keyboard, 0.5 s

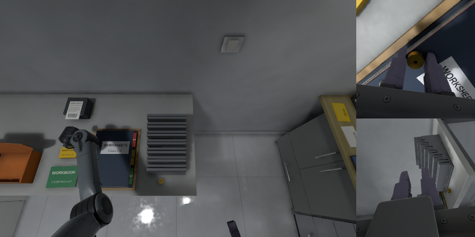R 211 771 -112, -25 3 97, 10 99 0, 20. L -448 879 220, 0 100 0, 77 0 64, 30. Base. Head 0 66. Camera 922, 0 91 41, 100 0 0

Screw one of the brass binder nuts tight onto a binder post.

L> x30
